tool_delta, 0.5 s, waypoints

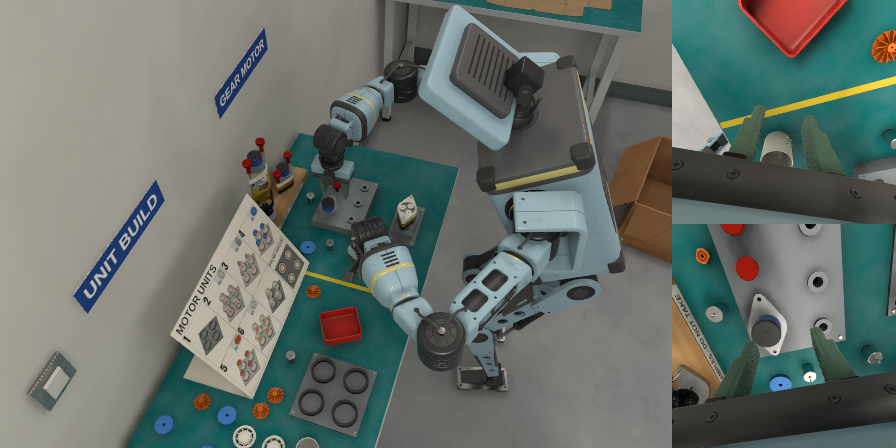R -55 1284 1104, 2 100 0, 94 -2 -33, 56. L 35 1293 803, 0 100 0, -66 0 75, 40. Base. Camera 1395, -3 79 61, 100 4 0

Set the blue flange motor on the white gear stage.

R496477518502500501500 L499500499 B500500500
